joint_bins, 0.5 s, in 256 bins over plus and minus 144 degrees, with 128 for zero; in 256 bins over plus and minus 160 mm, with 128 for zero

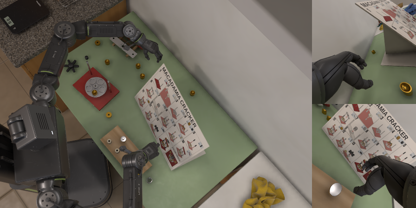R joints 93 45 -95 125 59 -64 58, 467 -65 119, 0 0 -100, 87 50 0, 54, tips 13 6 104, 20 73 105, 5 73 105, -8 34 55, -18 33 50. L joints 82 73 -89 78 132 -42 -44, 579 396 107, 15 -29 -95, -84 46 -27, 40, tips 12 -13 105, 20 -66 105, 6 -65 105, -8 -34 56, -18 -33 50. Torso joints 644. Base. Camera 386 -318 1550, 10 31 -94, 98 -19 4

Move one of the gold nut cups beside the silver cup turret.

128 128 128 128 128 128 128 171 128 128 128 128 128 128 128 128 128 128 128 128 128 128 128 128 128 128 128 128 128 128 128 128 128 128 128 128 128 128 128 128 128 128 128 128 128 128 128 126 180 117
